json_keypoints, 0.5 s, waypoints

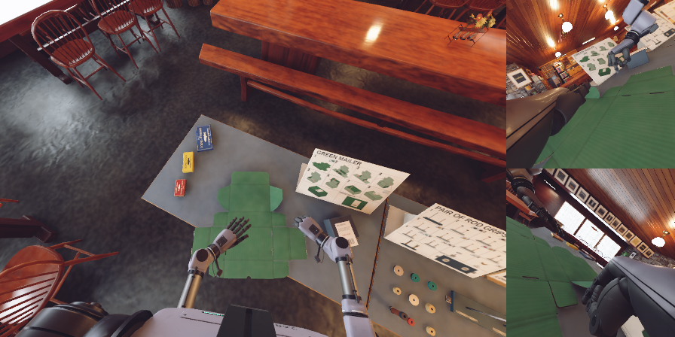R 301 -194 863, 28 39 -88, 54 70 48, 0, tips 21 44 80, 20 45 123, 5 43 74, -11 40 66, -27 38 59. L 194 82 852, 21 -32 -92, -79 50 -35, 28, tips 53 -105 74, 30 -143 97, 5 -153 101, -20 -144 97, -44 -123 85. Base. Head 8 68. Camera 216 8 1766, 36 5 -93, 14 -99 0
{"right": {"points": [267.7, -240.6, 968.9, 295.7, -201.3, 858.6, 306.5, -187.4, 868.1], "thumb": [20.9, 44.1, 80.5], "index": [20.2, 44.6, 123.3], "middle": [5.0, 43.4, 74.2], "ring": [-11.3, 39.9, 66.0], "little": [-27.1, 37.9, 59.3]}, "left": {"points": [169.3, 120.8, 962.7, 175.3, 94.1, 843.4, 213.5, 69.9, 860.5], "thumb": [53.4, -104.6, 74.3], "index": [30.3, -142.7, 96.7], "middle": [5.0, -153.4, 101.4], "ring": [-20.1, -144.4, 97.3], "little": [-44.4, -122.5, 85.1]}, "base": [0.0, 0.0, 0.000], "head": [0.140, 1.194]}

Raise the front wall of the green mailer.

{"right": {"points": [268.4, -241.6, 958.4, 296.4, -202.3, 848.1, 307.2, -188.3, 857.6], "thumb": [21.2, 44.2, 80.1], "index": [20.4, 44.9, 123.3], "middle": [5.0, 43.2, 75.0], "ring": [-11.2, 39.6, 66.1], "little": [-26.8, 37.1, 60.2]}, "left": {"points": [161.9, 116.1, 941.7, 170.6, 94.4, 821.5, 209.0, 68.4, 839.2], "thumb": [54.9, -103.9, 74.3], "index": [30.5, -143.2, 97.1], "middle": [5.0, -153.6, 101.2], "ring": [-20.3, -144.0, 97.3], "little": [-44.3, -121.6, 85.5]}, "base": [-0.1, -0.1, 0.000], "head": [0.137, 1.194]}
